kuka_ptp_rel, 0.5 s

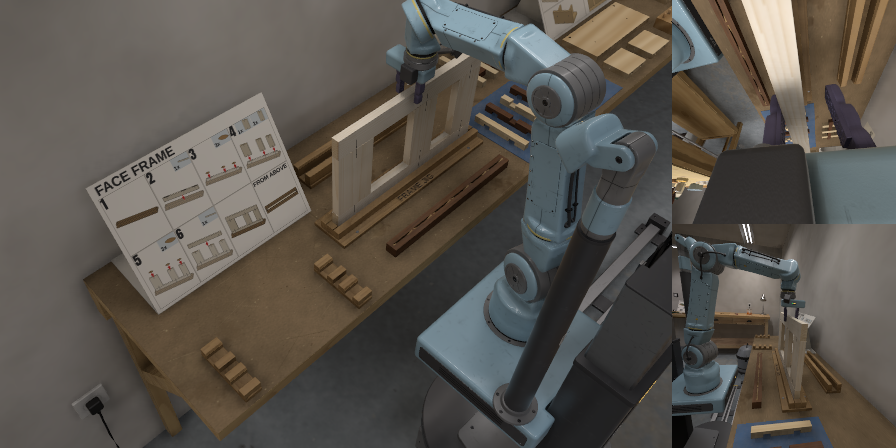R joints 17 5 12 96 -30 95 -124, 456 -39 269, 0 0 -100, 100 1 0, 40. Torso joints 390. Base. Camera -240 849 1158, 47 -44 -76, -69 -73 0

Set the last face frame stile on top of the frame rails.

PTP_REL {A1 0.24, A2 -2.17, A3 -0.40, A4 -7.90, A5 -5.73, A6 13.58, A7 -6.99}
